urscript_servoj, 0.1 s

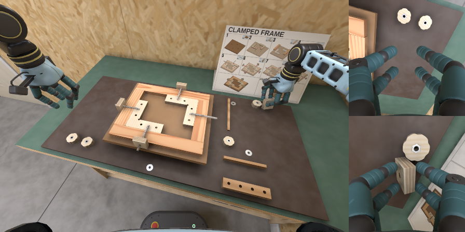R joints 92 45 -107 48 102 -80 -7, 586 -433 55, 0 0 -100, 99 14 0, 24, tips 19 -21 130, 19 20 130, -19 20 130, -19 -20 130. L joints 121 70 -110 104 102 -97 -57, 448 345 199, 0 0 -100, 0 100 0, 27, tips 19 21 131, 19 -21 131, -19 -21 131, -19 21 131. Torso joints 685. Base. Head 0 52. Camera 129 0 528, 61 0 -79, 0 -100 0
servoj([1.6125, 0.7910, -1.8654, 0.8327, 1.7761, -1.3916, -0.1236]) # right
rq_move(199) # right
set_thumb([0.019, -0.021, 0.130]) # right
set_index([0.019, 0.020, 0.130]) # right
set_middle([-0.019, 0.020, 0.130]) # right
set_ring([-0.019, -0.020, 0.130]) # right
servoj([2.1174, 1.2208, -1.9174, 1.8109, 1.7863, -1.6948, -0.9978]) # left
rq_move(194) # left
set_thumb([0.019, 0.021, 0.131]) # left
set_index([0.019, -0.021, 0.131]) # left
set_middle([-0.019, -0.021, 0.131]) # left
set_ring([-0.019, 0.021, 0.131]) # left
set_torso([0.685])
set_base([0.000, 0.000, 0.0000])
set_head([-0.0007, 0.9071])

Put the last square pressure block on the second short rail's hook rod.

servoj([1.6216, 0.8142, -1.8774, 0.8695, 1.7778, -1.3858, -0.1123]) # right
rq_move(191) # right
set_thumb([0.019, -0.022, 0.131]) # right
set_index([0.019, 0.023, 0.131]) # right
set_middle([-0.019, 0.023, 0.131]) # right
set_ring([-0.019, -0.023, 0.131]) # right
set_index([0.019, -0.022, 0.131]) # left
set_base([0.000, 0.000, 0.0005])
set_head([0.0008, 0.9078])
